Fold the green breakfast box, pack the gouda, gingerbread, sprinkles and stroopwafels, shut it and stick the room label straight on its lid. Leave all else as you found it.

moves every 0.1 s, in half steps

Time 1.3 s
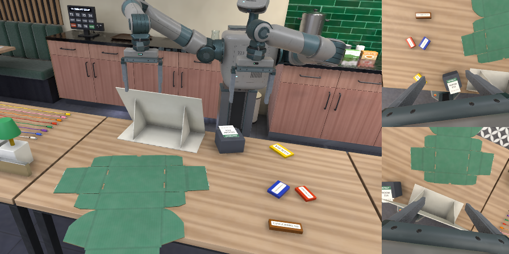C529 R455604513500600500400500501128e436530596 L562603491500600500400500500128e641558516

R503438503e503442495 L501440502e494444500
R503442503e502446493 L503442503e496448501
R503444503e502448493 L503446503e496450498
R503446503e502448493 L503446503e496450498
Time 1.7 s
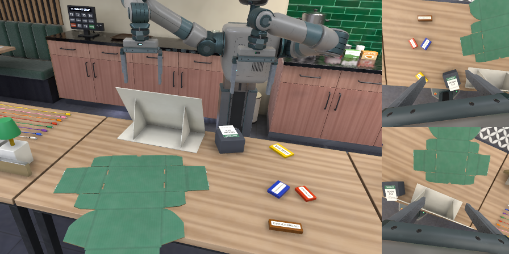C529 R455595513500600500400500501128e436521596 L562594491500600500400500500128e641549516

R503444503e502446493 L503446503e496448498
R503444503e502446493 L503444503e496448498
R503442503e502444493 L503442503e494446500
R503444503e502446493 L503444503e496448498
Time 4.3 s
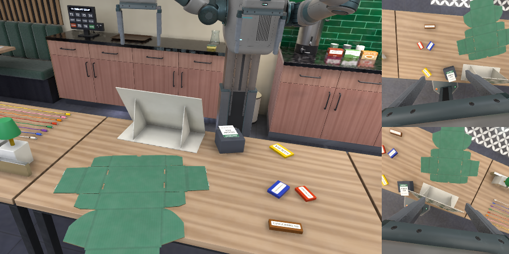C529 R455557513500600500400500501128e435481596 L562556490500600500400500501128e640509515

L497500500 B515476496
B520468495
B524461494
B528454493
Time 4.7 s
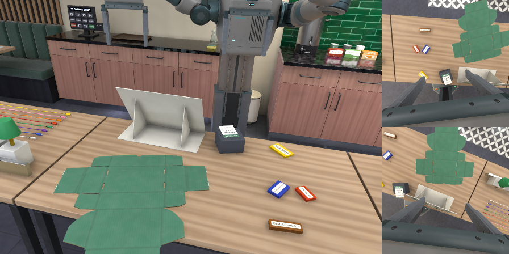C529 R441557506500600500400500502128e422481590 L547556483500600500400500502128e626509506

B531449492
B533445491
B535442491
B537440491
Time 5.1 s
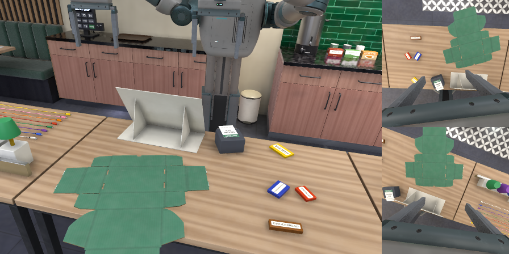C529 R414557497500600500400500505128e398482581 L520556470500600500400500504128e600509492

B538439491
B537438490
B536439490
B535443491
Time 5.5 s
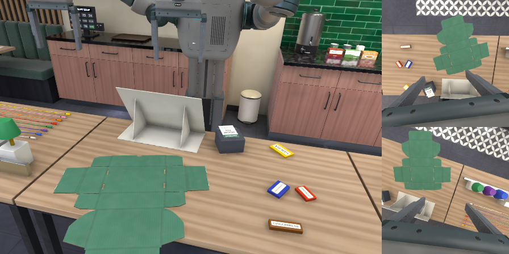C529 R385558486500600500400500507128e371481571 L490557457500600500400500507128e571509477

B533447492
B530451492
B526457493
B522464494
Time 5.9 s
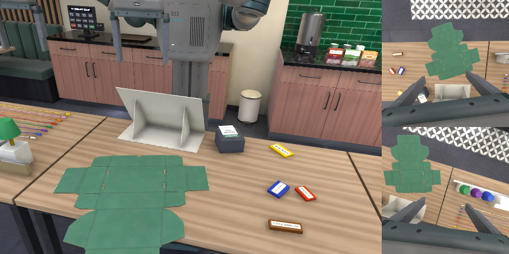C529 R360558478500600500400500510128e349481563 L465556446500600500400500509128e547509464

B518471496
B514478497
B509486498
hold
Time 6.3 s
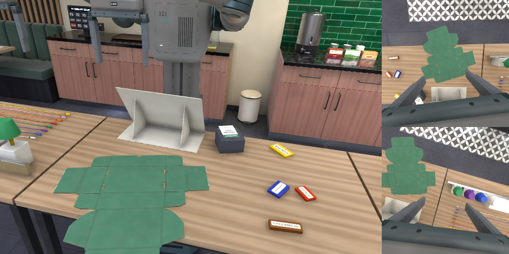C529 R349558475501600500401501511128e338481560 L453556442500600500401500510128e535509459

hold
hold
hold
hold
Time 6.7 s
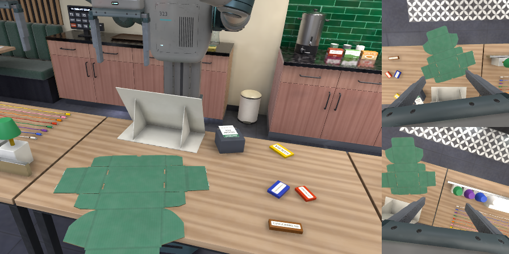C529 R350557475500600500401500511128e338481560 L454556442500600500401500510128e535509459

hold
hold
hold
hold
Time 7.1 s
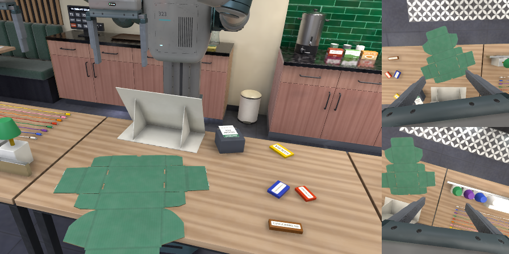C529 R348558474501600500401501511128e338481559 L453557442500600500401500510128e534509459

R507496505
R503498503
R495502504500502500500
R490506506499504498500
